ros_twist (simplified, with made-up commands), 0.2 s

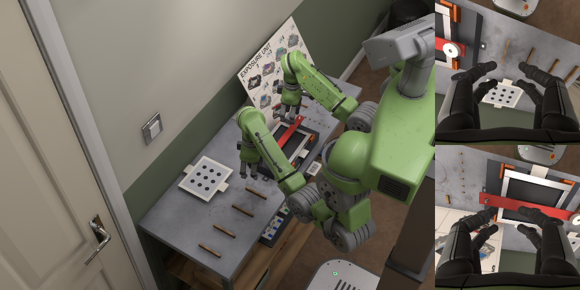R 469 -245 159, 0 1 -100, -23 97 1, 36, tips 18 -26 147, 18 26 147, -18 26 146, -18 -26 146. L 456 48 156, 0 0 -100, -28 96 0, 36, tips 19 26 146, 18 -26 146, -18 -26 147, -18 26 147. Base. Camera -134 942 1562, 41 -50 -76, -82 -56 -7

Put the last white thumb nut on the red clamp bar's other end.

right_twist: {linear: {x: 0.016, y: -0.239, z: -0.047}, angular: {x: 0.03, y: 0.02, z: -0.14}}
right_gripper: {position: 0.036}
right_thumb: {thumb_x: 0.000, thumb_y: 0.000, thumb_z: 0.000}
right_index: {index_x: 0.000, index_y: 0.000, index_z: 0.000}
right_middle: {middle_x: 0.000, middle_y: 0.000, middle_z: 0.000}
right_ring: {ring_x: 0.000, ring_y: 0.000, ring_z: 0.000}
left_twist: {linear: {x: 0.003, y: -0.138, z: 0.010}, angular: {x: 0.00, y: -0.02, z: 1.38}}
left_gripper: {position: 0.036}
left_thumb: {thumb_x: 0.000, thumb_y: 0.000, thumb_z: 0.000}
left_index: {index_x: 0.000, index_y: 0.000, index_z: 0.000}
left_middle: {middle_x: 0.000, middle_y: 0.000, middle_z: 0.000}
left_ring: {ring_x: 0.000, ring_y: 0.000, ring_z: 0.000}
cmd_vel: {linear: {x: 0.000, y: 0.000}, angular: {z: 0.00}}
